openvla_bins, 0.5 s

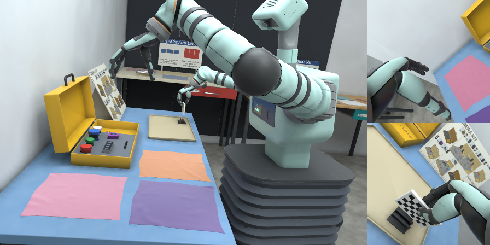R -4 -101 1719, -11 96 28, -99 -7 -13, 0, tips 16 30 104, 22 43 104, 7 42 105. L -130 -121 791, -10 96 27, 98 5 19, 81, tips 13 10 103, 18 -89 104, 3 -90 105. Base. Camera 488, 11 -96 -28

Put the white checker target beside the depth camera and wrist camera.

110 124 77 128 128 128 0 128 128 128 128 128 128 128 128 128 128 128 128 128 128 128 255 128 128 128 128 128 128 128 128 128 128 128 128
